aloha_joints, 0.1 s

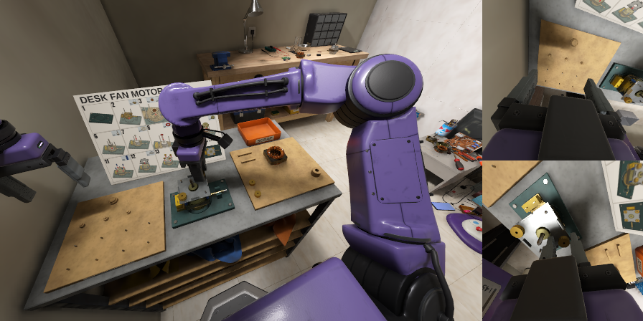R joints 135 21 63 97 -20 -95 24, 452 -39 112, 0 0 -100, 92 -40 0, 31. L joints 170 13 6 97 12 -88 34, 478 269 177, 0 0 -100, 0 -100 0, 94. Torso joints 610. Base. Head -23 46. Camera 124 -31 478, 64 -27 -72, -39 -92 0
[2.958, 0.223, 0.109, 1.691, 0.206, -1.544, 0.590, 1.00, 2.354, 0.358, 1.094, 1.697, -0.356, -1.656, 0.424, 0.33, 0.610, 0.000, 0.000, 0.000, -0.401, 0.801]

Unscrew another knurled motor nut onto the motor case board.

[2.959, 0.223, 0.109, 1.689, 0.207, -1.545, 0.591, 1.00, 2.493, 0.276, 0.931, 1.693, -0.243, -1.533, 0.942, 0.33, 0.610, 0.000, 0.000, 0.000, -0.400, 0.801]
